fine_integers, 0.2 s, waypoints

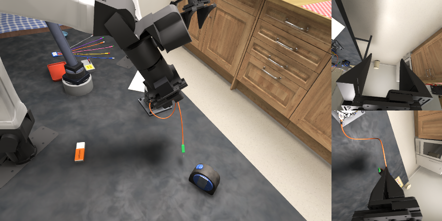R 393 -64 173, 48 24 -84, 65 55 53, 0. L 279 428 145, 45 -25 -86, 52 85 2, 75. Camera 518 -475 533, -24 68 -69, 91 41 8
39312,-6419,17314,11940,24559,6312,0,27898,42784,14454,7112,25148,-1690,7500

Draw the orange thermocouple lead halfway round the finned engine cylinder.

40301,-4818,17857,8858,24937,6243,34,27789,42694,14468,7257,25114,-1818,7500
